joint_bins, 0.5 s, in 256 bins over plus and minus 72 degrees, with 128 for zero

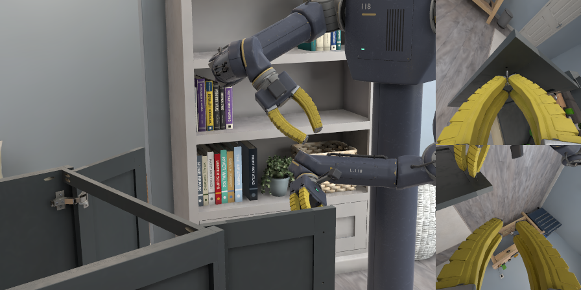R joints 70 10 -65 72 -109 88 160, 638 128 1019, -17 67 -73, -68 45 58, 21. L joints 29 8 -63 85 101 120 101, 627 117 780, 73 56 -39, 63 -32 71, 1. Camera 1824 972 1341, -70 -68 -23, -69 72 -3

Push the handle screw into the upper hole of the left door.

128 128 128 128 128 128 128 46 128 129 128 128 129 127 128 0
